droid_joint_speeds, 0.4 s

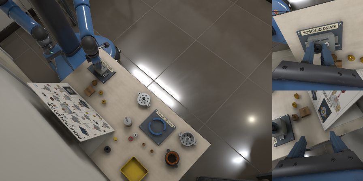R joints -1 -33 121 -14 -48 -159, 378 -252 899, 65 -17 -74, -25 -97 0, 70. L joints -36 29 58 0 -87 -79, 506 -95 863, 0 -1 -100, 90 -43 0, 24. Torso joints 771. Base. Camera 1220 -384 2146, -31 22 -92, 74 67 -9

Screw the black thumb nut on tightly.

[0.00, 0.00, 0.00, 0.00, 0.00, 0.00, 0.26, 0.00, 0.02, -0.03, 0.01, 0.00, -2.24, 0.84, 0.000, 0.000, 0.000, 0.000]
